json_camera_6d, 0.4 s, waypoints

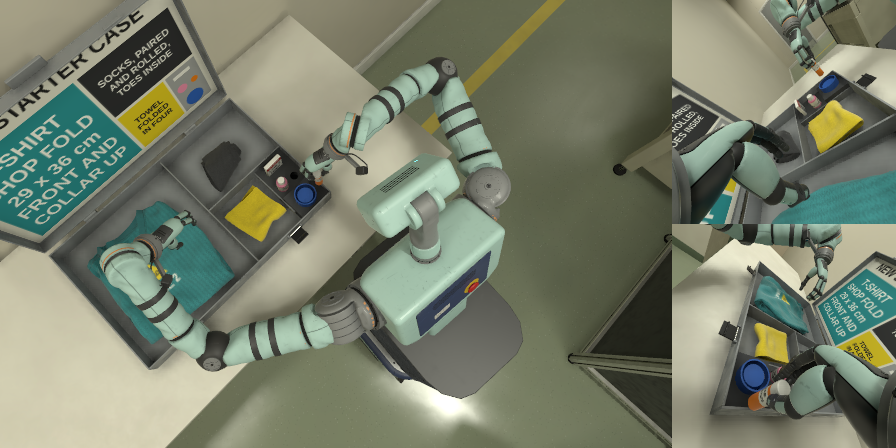R -47 -130 1145, 1 25 97, -97 23 -5, 16, tips 13 27 104, 18 54 105, 4 56 105. L -370 23 1080, 6 11 99, -44 90 -7, 47, tips 12 -10 104, 18 -69 105, 3 -70 105. Base. Camera 1220, 0 -25 -97
{"right": {"position": [-0.047, -0.130, 1.145], "rotation": [0.235, 0.942, -0.242, -0.972, 0.229, -0.051], "gripper": 0.016, "thumb": [0.013, 0.027, 0.104], "index": [0.018, 0.054, 0.105], "middle": [0.004, 0.056, 0.105]}, "left": {"position": [-0.370, 0.023, 1.080], "rotation": [0.896, 0.430, -0.107, -0.438, 0.896, -0.071], "gripper": 0.047, "thumb": [0.012, -0.010, 0.104], "index": [0.018, -0.069, 0.105], "middle": [0.003, -0.070, 0.105]}, "base": [0.000, 0.000, 0.000]}

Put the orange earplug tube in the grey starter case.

{"right": {"position": [-0.116, -0.161, 1.160], "rotation": [-0.143, 0.959, -0.245, -0.990, -0.139, 0.035], "gripper": 0.001, "thumb": [0.014, 0.039, 0.100], "index": [0.018, 0.047, 0.103], "middle": [0.004, 0.051, 0.104]}, "left": {"position": [-0.370, 0.023, 1.080], "rotation": [0.896, 0.430, -0.107, -0.438, 0.896, -0.071], "gripper": 0.047, "thumb": [0.012, -0.010, 0.104], "index": [0.018, -0.069, 0.105], "middle": [0.003, -0.070, 0.105]}, "base": [0.000, 0.000, 0.000]}
